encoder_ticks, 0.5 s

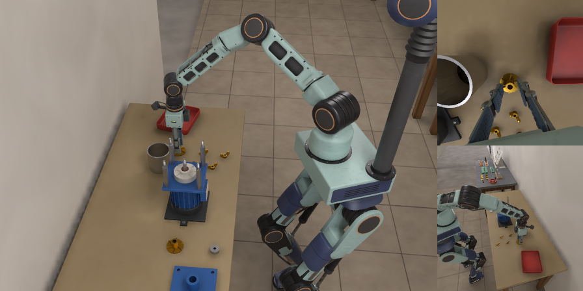R joints 64 61 39 86 -47 51 11, 466 -356 37, -1 0 -100, -34 -94 1, 38. Torso joints 357. Base. Camera 649 969 1212, -19 -72 -66, -97 25 0
2781,2743,2497,3025,1517,2625,2176,38,357,0,0,2048

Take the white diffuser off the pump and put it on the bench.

2793,2696,2517,3034,1549,2659,2159,78,357,0,0,2048
